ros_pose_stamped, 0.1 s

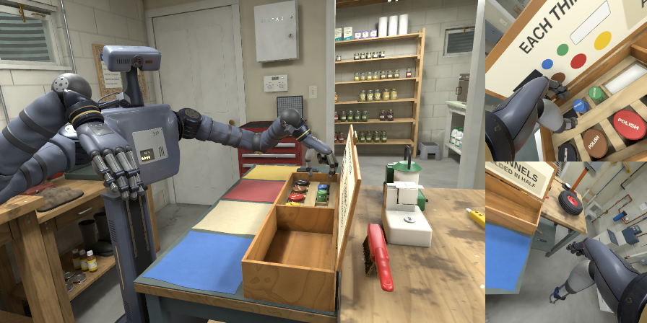R 469 -318 247, 0 0 -100, 100 0 0, 96, tips 15 -12 123, 21 106 124, 4 106 125, -13 107 122, -28 104 102. L 601 344 110, 0 0 -100, -96 -29 -1, 49, tips 15 -15 124, 24 -79 126, 7 -79 126, -10 -40 66, -21 -39 60. Base. Camera 1039 -618 432, -61 75 -25, 78 62 -7
right_pose: {position: {x: 0.4690, y: -0.3178, z: 0.2470}, orientation: {x: -0.708, y: -0.706, z: 0.000, w: 0.002}}
right_gripper: {position: 0.0960}
right_thumb: {thumb_x: 0.0149, thumb_y: -0.0120, thumb_z: 0.1231}
right_index: {index_x: 0.0211, index_y: 0.1056, index_z: 0.1242}
right_middle: {middle_x: 0.0039, middle_y: 0.1063, middle_z: 0.1253}
right_ring: {ring_x: -0.0126, ring_y: 0.1067, ring_z: 0.1216}
right_little: {little_x: -0.0282, little_y: 0.1043, little_z: 0.1022}
left_pose: {position: {x: 0.6010, y: 0.3442, z: 0.1098}, orientation: {x: -0.803, y: 0.596, z: 0.000, w: 0.003}}
left_gripper: {position: 0.0492}
left_thumb: {thumb_x: 0.0153, thumb_y: -0.0147, thumb_z: 0.1244}
left_index: {index_x: 0.0235, index_y: -0.0792, index_z: 0.1259}
left_middle: {middle_x: 0.0066, middle_y: -0.0786, middle_z: 0.1257}
left_ring: {ring_x: -0.0100, ring_y: -0.0405, ring_z: 0.0658}
left_little: {little_x: -0.0214, little_y: -0.0388, little_z: 0.0598}
base: {forward: 0.0000, left: 0.0000, turn_left: 0.000}

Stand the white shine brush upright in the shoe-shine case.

right_pose: {position: {x: 0.4686, y: -0.3175, z: 0.2473}, orientation: {x: -0.708, y: -0.706, z: 0.000, w: 0.001}}
left_pose: {position: {x: 0.5851, y: 0.3598, z: 0.1217}, orientation: {x: -0.774, y: 0.633, z: -0.005, w: 0.004}}
left_gripper: {position: 0.0501}
left_thumb: {thumb_x: 0.0154, thumb_y: -0.0141, thumb_z: 0.1244}
left_index: {index_x: 0.0235, index_y: -0.0796, index_z: 0.1259}
left_middle: {middle_x: 0.0066, middle_y: -0.0789, middle_z: 0.1256}
left_ring: {ring_x: -0.0101, ring_y: -0.0406, ring_z: 0.0651}
left_little: {little_x: -0.0208, little_y: -0.0389, little_z: 0.0591}
